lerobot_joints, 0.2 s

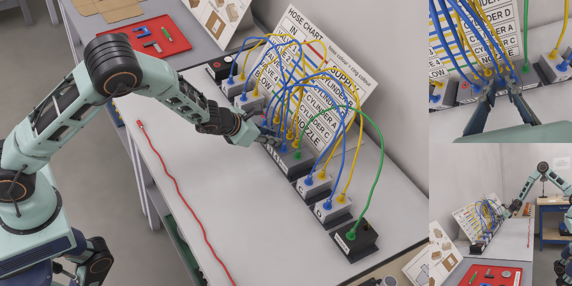R joints 16 41 18 109 16 -18 -26, 706 -15 79, 75 1 -66, 1 -100 0, 24. Torso joints 377. Base. Camera 149 -757 1121, 29 58 -76, 90 -44 0
{"j1.pos": 16.3, "j2.pos": 41.1, "j3.pos": 17.7, "j4.pos": 109.4, "j5.pos": 15.8, "j6.pos": -18.5, "j7.pos": -26.2, "grip.pos": 18, "t1.pos": 376.9, "forward.pos": 0.0, "left.pos": 0.0, "turn_left.pos": 0.0}

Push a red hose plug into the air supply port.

{"j1.pos": 17.5, "j2.pos": 37.4, "j3.pos": 18.6, "j4.pos": 113.8, "j5.pos": 16.7, "j6.pos": -18.3, "j7.pos": -24.4, "grip.pos": 18, "t1.pos": 377.0, "forward.pos": 0.0, "left.pos": 0.0, "turn_left.pos": 0.0}
